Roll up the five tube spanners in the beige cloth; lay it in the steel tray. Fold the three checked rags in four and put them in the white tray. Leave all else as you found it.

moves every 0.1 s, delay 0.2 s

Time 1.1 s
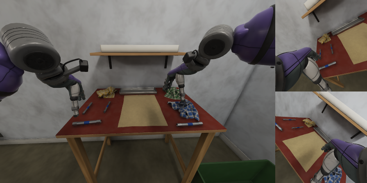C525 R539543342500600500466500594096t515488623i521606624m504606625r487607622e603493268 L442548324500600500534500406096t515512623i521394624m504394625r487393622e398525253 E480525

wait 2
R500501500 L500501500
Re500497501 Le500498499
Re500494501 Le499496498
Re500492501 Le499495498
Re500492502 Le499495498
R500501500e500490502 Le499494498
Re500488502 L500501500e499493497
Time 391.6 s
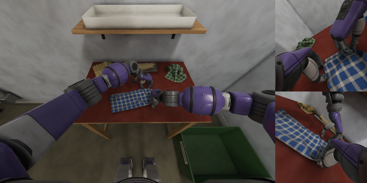C554 R527636328500600500474500597000t516542624i521555625m504552625r487548622e599559278 L515634358500600500403500474031t515477624i521430625m504431625r487430622e449568297 E500554

Rm501494497 L499507497
L500506500
hold
hold
L501497500499500502500
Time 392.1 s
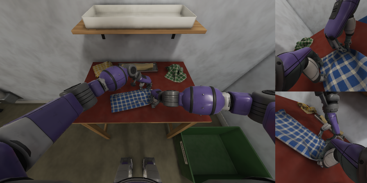C554 R527636328500600500474500597000t516542624i521556625m504552625r487548622e599559279 L514636355501600500403501474030t515476624i521431625m504431625r487430622e446571295 E500554

L503492499499500503500
L509492497499500505500
L514496494498500507500
L518498493498500508500
L517499493498500508500
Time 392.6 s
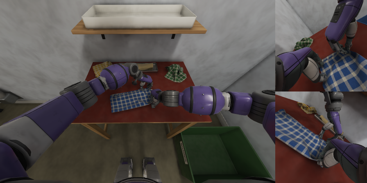C554 R527636328500600500474500597000t516542624i521555625m504552625r487548622e599559279 L515634354497600499403497474030t515476624i521430625m504431625r487430622e447569296 E500554

L511504496499500504500
L504508498500500500500
L499508499
L499503500
L500502500501500496500
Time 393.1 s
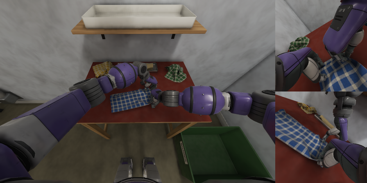C554 R527636328500600500474500597000t516542624i521555625m504552625r487548622e599559279 L521635352488599497404487474030t515476624i521430625m504431625r487430622e455567297 E500554

L499502500502500493500
L498502500502500492500e486506497
L498502500502500492500
hold
Li501500500
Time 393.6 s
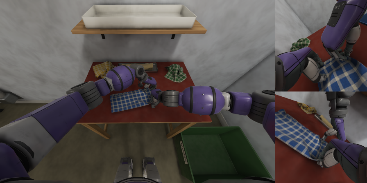C554 R527636328500600500474500597000t516542624i521555625m504552625r487548622e599559279 L521636351496600499403496474030t515476624i521431625m504431625r487430622e451570296 E500554

L500501500
hold
Lt500498500i500502500m500502500r500503500
L499501500500500499500t500496500i499505500m500504500r500505500
L498501499501500498500r500505500
L497501499t500496500i500505500m500504500r500505500
L497501499500500499500t500496500i500505500m500504500r500505500
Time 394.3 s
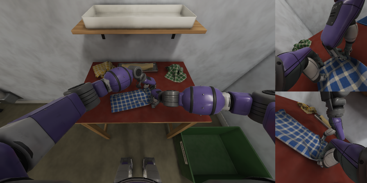C554 R527636328500600500474500597000t516542624i521555625m504552625r487548622e599559279 L521636351500600500403500474027t515474624i521433625m504432625r487433622e449571295 E500554

L497501499t500497500i500505500m500504500r500505500
L497501499t500497500i500505500m500504500r500505500
L497501500t501497500i500505500m500504500r500505500
L497501500t501497500i500505500m500504500r500505500
L497501499t500497500i500505500m500504500r500505500
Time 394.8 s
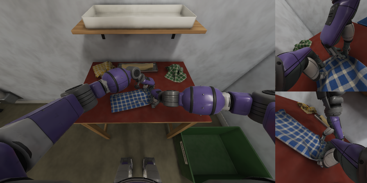C554 R527636328500600500474500597000t516542624i521555625m504552625r487548622e599559279 L520636351502600501403502474014t514469624i521440625m504438625r487440622e446571294 E500554

L497500499t500497501i500506500m500504501r500505500
Lt500497501i500506500m500504501r500505500
L498500500t500497500i500507499m500505500r500506500
Lt500494500i500507498m500506499r500505500
Lm500506499
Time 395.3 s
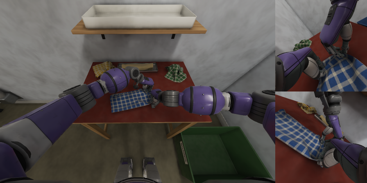C554 R527636328500600500474500597000t516542624i521555625m504552625r487548622e599559279 L518636351502600501403502474004t515464625i521447626m504444626r487448622e445572294 E500554

L500501500t500495500m500505500
Lt501493498m500502499
Lt502484494i498510496m500504497
Lt503476490i498514494m501506496
Lt503474489i498516493m501507496
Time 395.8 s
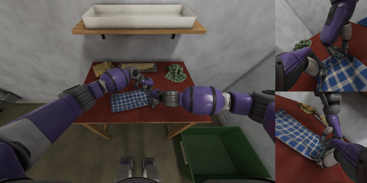C554 R527636328500600500474500597000t516542624i521555625m504552625r487548622e599559279 L518636351502600501403502474000t514463626i522449626m504450626r487453622e444572294 E500554

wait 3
Lt504475490
Lt504476491i500515494m500506497
L500500501t503488495i501505498m500498499r499492501
L501500501t502505499i502489500m500486500r499483501
L502499502t502515500i502481501m500481501r500481500
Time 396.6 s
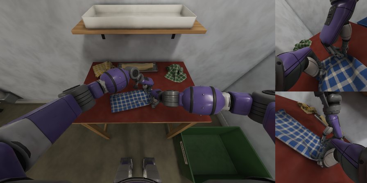C554 R527636328500600500474500597000t516542624i521555625m504552625r487548622e599559279 L518636350502600501403502474000t513462625i519449626m504450625r487453622e444572294 E500554

L503498502t502517500i502479500m500482501r500482500
L503497502t500513500i501485499r501490499
L503497501t500505500i501495499
L503497501m500499500
L503497501
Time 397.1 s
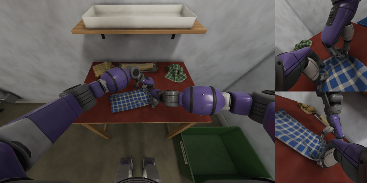C554 R527636328500600500474500597000t516542624i521555625m504552625r487548622e599559278 L519635351502600501403502474032t515477624i521430626m504430626r487430622e445571294 E500554

L503498501t500499500
L502499501
hold
hold
L499490501
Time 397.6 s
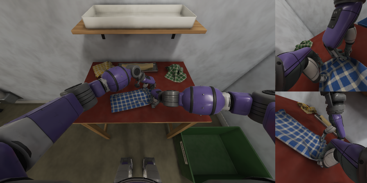C554 R527636328500600500474500597000t516542624i521555625m504552625r487548622e599559278 L520634352502600501403502474034t515477624i521429625m504429626r487429622e446571295 E500554

L498480502500500501500
L495471501500499501500
L490469499499496501500
L480477494499491501500
L472487489499487501500
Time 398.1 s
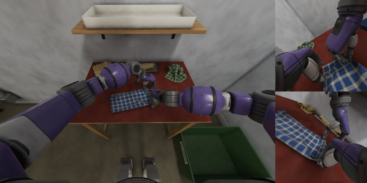C554 R527636328500600500474500597000t516542624i521555625m504552625r487548622e599559278 L519627352501600501404501474033t515477624i521429625m504429626r487429622e443568296 E500554

L468495485500485500500
L465497484500483500500e458502483
L466498484499483500500e461501482
L465498484499483500500e464501480
L465499483499483500500
